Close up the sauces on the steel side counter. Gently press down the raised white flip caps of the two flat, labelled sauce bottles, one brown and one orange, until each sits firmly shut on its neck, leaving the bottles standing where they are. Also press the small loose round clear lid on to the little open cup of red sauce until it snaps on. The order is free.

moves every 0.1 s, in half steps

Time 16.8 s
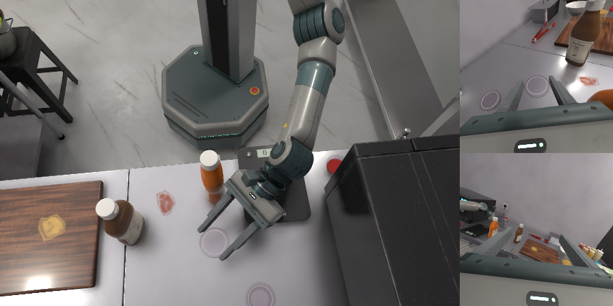C565 R377614418524507403405480475128e368669543 L485690288438558447435501576069e552644405

L596470590498470502500e612508609
L600480592498472502500e593512614
L602488594500474502500e579512618
L602494594500476502500
L604498594500476500500
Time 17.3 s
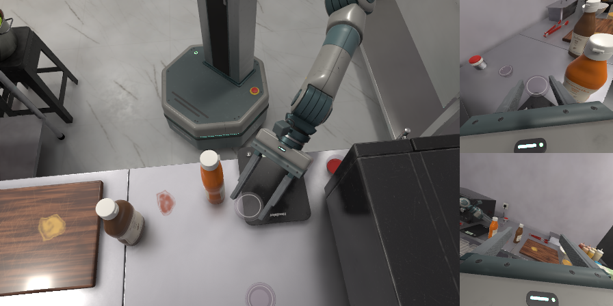C565 R377614418524507403405480475128e368669543 L506686308450557435421500561069e573646430

L604500596500476500500
L606500596500476500500
L606500596500474500500
L608502594500474500500
L610506588500472500500
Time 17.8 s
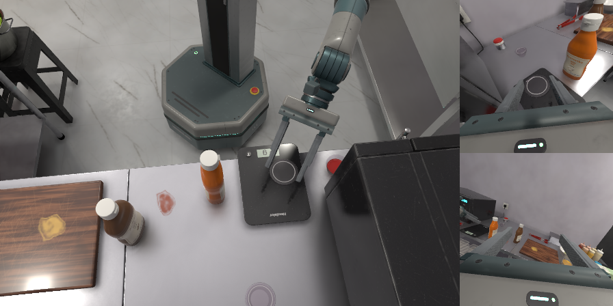C565 R378614418524507403405480475128e368669542 L528686329462557427411500546069e580649459

L614510583500472500500
L621518569500468500500
L627526551500464500500
L622534523498462500500
L602538496500466500500e462532517
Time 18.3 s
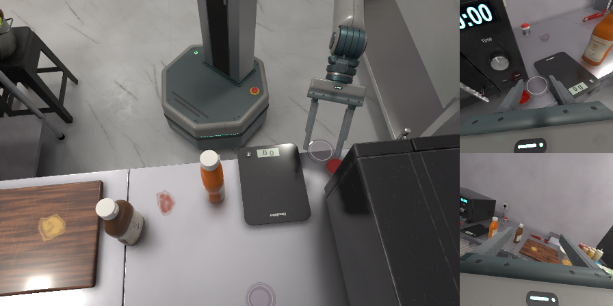C565 R377614418524507403405480475128e368669542 L555690342481557420403500523069e577652480

L573534478500474500500e466530491
L545526473500482498500e474524479
L524516483500488498500e480518484
L510506492e488510492
Le494504498
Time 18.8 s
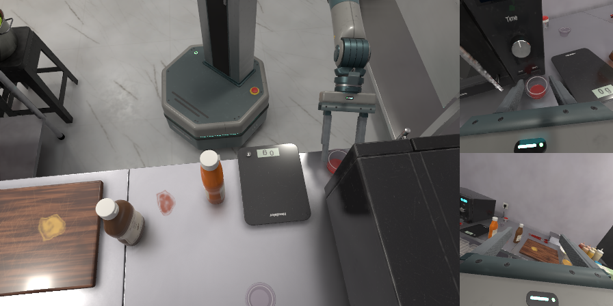C565 R377614418524507403405480475128e368669542 L565696338492557418400500509069e572657478

hold
L500496502
hold
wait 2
L502498502
hold
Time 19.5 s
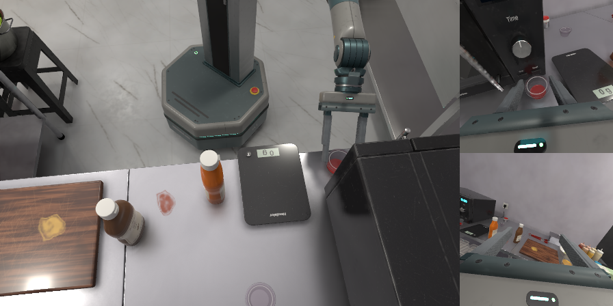C565 R377614418524507403405480475128e368669542 L565696338493557418400500509069e572657478

hold
hold
L500504500
L500512500
L500520500
L500522502
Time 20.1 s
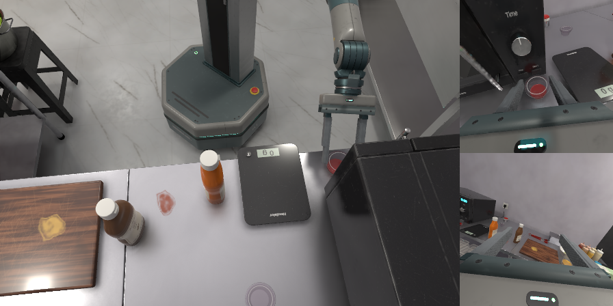C565 R377614418524507403405480475128e368669542 L566698338493557418400500509069e571657477

L500520502
L500516502
L500510502
L500504502500500500511
hold
